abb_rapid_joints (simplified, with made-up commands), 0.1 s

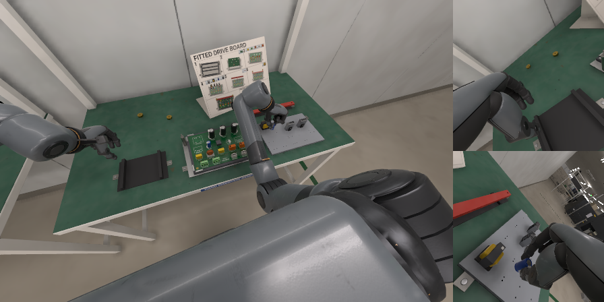R joints 20 -1 11 93 -48 -109 64, 491 -404 67, -16 -7 -98, 2 -100 7, 3, tips 14 32 123, 24 58 125, 6 44 64, -13 42 57. L joints 67 91 -71 117 -113 51 -129, 527 229 149, 0 0 -100, -100 6 0, 35, tips 17 -21 124, 26 -72 125, 6 -72 125, -13 -40 66. Torso joints 647. Base. Head -21 56. Camera 116 -26 578, 52 -20 -83, -36 -93 0
T_ROB_R: MoveAbsJ [19.7,-1.1,10.7,93.3,-48.4,-109.0,64.0], v10, fine, tool0;
T_ROB_R: g_MoveTo 2.7;
T_ROB_R: Set_thumb [14.4,31.9,122.9];
T_ROB_R: Set_index [24.5,58.0,124.8];
T_ROB_R: Set_middle [5.6,44.2,63.9];
T_ROB_R: Set_ring [-13.4,41.5,57.3];
T_ROB_L: MoveAbsJ [67.1,91.0,-71.4,117.3,-112.9,51.0,-129.4], v10, fine, tool0;
T_ROB_L: g_MoveTo 34.5;
T_ROB_L: Set_thumb [16.6,-21.1,123.6];
T_ROB_L: Set_index [25.8,-72.1,124.8];
T_ROB_L: Set_middle [5.6,-72.2,124.8];
T_ROB_L: Set_ring [-13.1,-40.3,66.3];
Set_torso [647.4];
Set_base [0.0,0.0,0.0];
Set_head [-21.2,56.2];

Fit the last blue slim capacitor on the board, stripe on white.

T_ROB_R: MoveAbsJ [12.3,-1.1,3.7,102.8,-43.6,-101.8,52.0], v400, fine, tool0;
T_ROB_R: g_MoveTo 0.0;
T_ROB_R: Set_thumb [20.4,50.9,116.9];
T_ROB_R: Set_index [22.5,38.5,116.2];
T_ROB_R: Set_middle [5.6,44.1,63.9];
T_ROB_R: Set_ring [-13.3,41.9,56.8];
T_ROB_L: MoveAbsJ [67.1,90.9,-71.5,117.3,-113.0,50.9,-129.3], v10, fine, tool0;
T_ROB_L: Set_thumb [16.7,-21.7,123.6];
T_ROB_L: Set_index [26.2,-71.6,124.8];
T_ROB_L: Set_middle [5.6,-71.4,124.7];
T_ROB_L: Set_ring [-13.2,-40.3,66.4];
Set_base [0.0,-0.1,0.0];
